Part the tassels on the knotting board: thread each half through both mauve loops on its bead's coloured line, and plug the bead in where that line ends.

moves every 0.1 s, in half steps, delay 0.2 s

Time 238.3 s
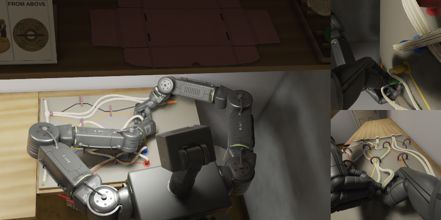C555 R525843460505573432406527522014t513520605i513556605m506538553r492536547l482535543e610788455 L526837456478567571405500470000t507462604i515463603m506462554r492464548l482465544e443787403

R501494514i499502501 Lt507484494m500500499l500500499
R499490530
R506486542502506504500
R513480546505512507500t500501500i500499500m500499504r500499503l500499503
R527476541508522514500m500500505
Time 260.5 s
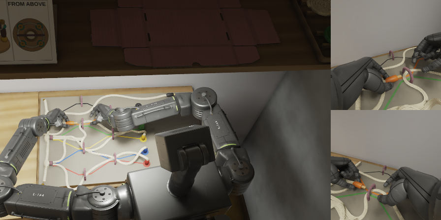C555 R475836459443582491484500599013t513521605i512558606m505537562r492534555l482533550e577787453 L451841454557582509516500401005t514473604i513449605m506463556r492465550l482466545e421789355

hold
R495504497500502500500 L520496502
R487510495500504500500 L535496504500498500500
R479516493500506500500 L548498504500496500500
R476518493500506500500 L551498504
R476518493500506500500 L551498504500496500500
R480516495500506500500 L548496504
R487512495 L535498504
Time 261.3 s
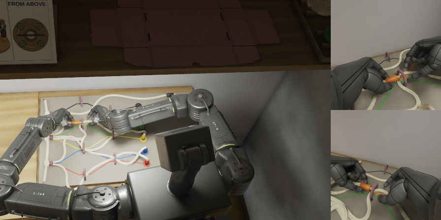C555 R471840458443582493487500599013t513521605i512558606m505537562r492534555l482533550e572789451 L459841456556582510518500402005t514473604i513449605m506463556r492465550l482466545e421789357

hold
L510498499
Rt500504500i500496500 L505498499
R501498498t501506500i501494500
Ri501494500
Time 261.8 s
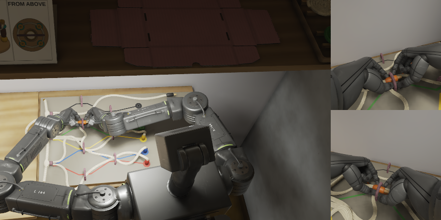C555 R469841457443582494489500599013t512521605i512558606m505537562r492534555l482533550e570791450 L463841456556582511519500402004t513473604i513448606m506463556r492465550l482466545e421789358

Rt502507500i501494500
Rt502507500i501494500
Rt501502499i500497499
Rt501506498i500494498m500500498r500500499l500500499
Rm500500497r500500498l500500498 Li501507498
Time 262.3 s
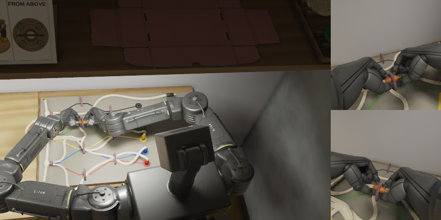C555 R469841457443582494489500599005t512527605i513551606m505537562r492534555l482533550e570791450 L463841456556582511519500402004t513473604i513448606m506463556r492465550l482466545e421789358

Rt501508498i501492498r500500497 Lt502494499
Rm500500497l500500498 Lt502495499i501506498
R503498499
Rm500500497r500501498l500501498
Li501507498
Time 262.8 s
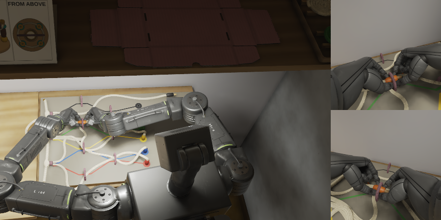C555 R469841457443582494489500599004t511527605i513550606m505537557r492534551l482533546e570791450 L463841456556582511519500402004t513473604i513448605m506463556r492465550l482466545e421789358

Lt502494499
hold
Lt501497499i500503499
Lt500500499i500501500
Lt500501500i500499500
Lt500502500i500498500
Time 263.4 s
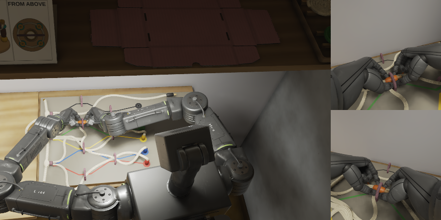C555 R469841457443582494489500599004t511527605i513550606m505537557r492535551l482534546e570791450 L463841456556582511519500402005t512473604i513448605m506463556r492465550l482466545e421789358

Lt501503500i500497500
Lt501504500i500497500
Lt501505500i500495500
Li500495500
Lt501505501i499494501
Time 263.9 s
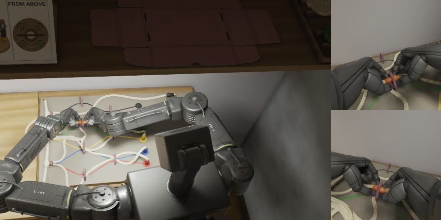C555 R469841457443582494489500599004t511527605i513550606m505537557r492535551l482534546e570791450 L463841456556582511519500402008t512475604i513447605m506463556r492465550l482466545e421789358

Lt501505501
Lt502505501i500499500
Lt502505501i500502499
R512498500 L500488496i500502500
R529498502e518492508 L493468496t503506501i500501500
R545496505499498497500 L505450499500502500500t503505501
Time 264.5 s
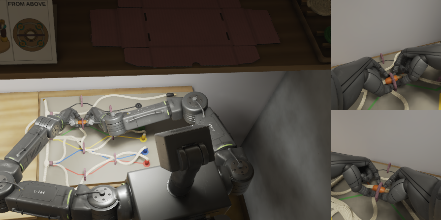C555 R469841457443582494489500599004t511527605i513550606m505537557r492535551l482534546e570791450 L463841456556582511518500402012t511478604i512443605m506463556r492465550l482466545e421789358

R558494508 L536440505500504500500t500499500m500500502r500500501l500500501
R564490509 L570450510t499497500m500501503r500501503l500500502
R567488511501498498500 L592470513m500501503r500501504l500500502
R564484509e558484515 L587494513m499501503r500500504l500500502
R558484508e553484512 L571512508500496500500r500500502
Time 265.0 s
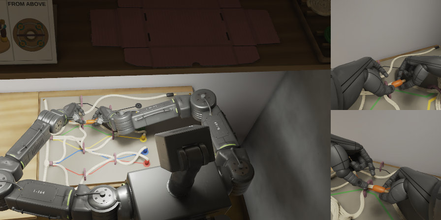C555 R480840459444583493488500599004t511527605i513550606m505537557r492535551l482534546e580789453 L470832458557582510517500401013t513479605i513443605m506464559r492466553l482466547e422787361

R544486504e539484508 L550526505500494500500m500500502r500500501l500500501
L534534501500492500500l500500501e508514523
R513496501 L523530500r500500501
L514518499m500499501l500501501
L507508500500498500500
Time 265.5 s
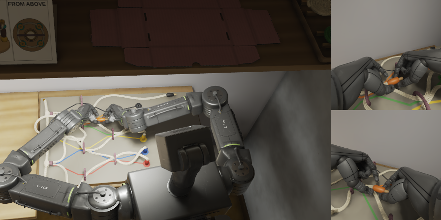C555 R487838461445583493488500599004t511527605i513550606m505537557r492535551l482534546e587786455 L480836459556582511520500402013t513479605i513443605m506464561r492466555l482466549e423790366

hold
L503500499t499494500i500504500
hold
Li500505500
Lt500495500i500505500
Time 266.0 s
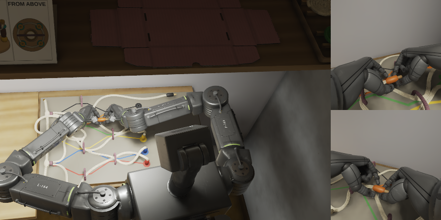C555 R488838461445583493487500599004t511527605i513550606m505537557r492535551l482534546e588786455 L481838459556582512521500402008t512475605i513445605m506464562r492466556l482467550e423791367

Lt500495500i500505500
Lt501497499i501503499
Lt501494498i501506498m500500498r500500498l500500499
Lm500500497l501500498
Lt501492498i501507498r500500497
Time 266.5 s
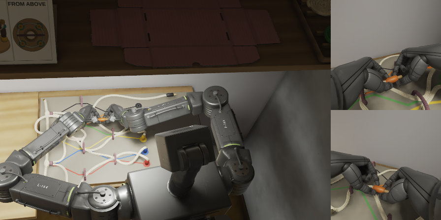C555 R488838461445583493487500599004t511527605i513550606m505537557r492535551l482534546e587786455 L481838459556582512521500402004t513473605i513448605m506463561r492466555l482467549e423791367

Lm500500497l501500498
Lr500500498l500500498
Rt500508498i502492497r499500499l500500499
Lm500500498r499500498l500499499
hold
Rt500506499i500494499
Rt500502500i500498500
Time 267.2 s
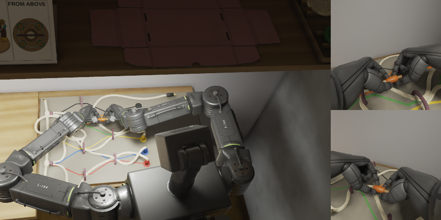C555 R488838461445583493488500599004t511527605i514550606m505537557r491534550l482534545e587786455 L481838459556582512521500402004t513472605i513448605m506463556r492466551l482467546e423791367

Rt500499500i499500500 Lr500499499l500499499
Rt500498500i500501500
Ri500502499
Rt500498500
Rt501495500i500506500m500500501r500500501l500500501
